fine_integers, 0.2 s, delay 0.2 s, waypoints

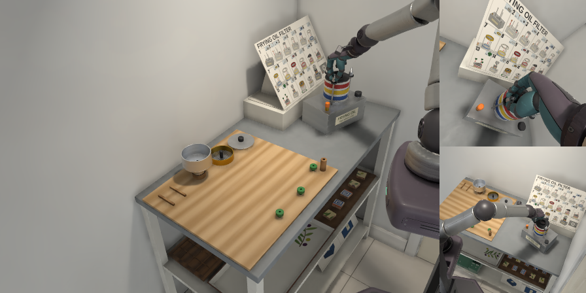R 407 -535 1094, 5 -4 -100, 80 -60 6, 6, tips 15 34 124, 24 55 125, 6 56 125, -10 43 56, -22 42 51. Base. Camera 198 854 1769, 39 -71 -59, -90 -42 -8
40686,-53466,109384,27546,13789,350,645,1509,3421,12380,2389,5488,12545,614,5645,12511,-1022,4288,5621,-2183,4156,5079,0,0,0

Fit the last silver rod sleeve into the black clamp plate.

40722,-53486,108855,27536,13786,353,0,1505,3327,12376,2389,5386,12544,614,5545,12510,-1035,4315,5611,-2129,4112,5161,27,34,1
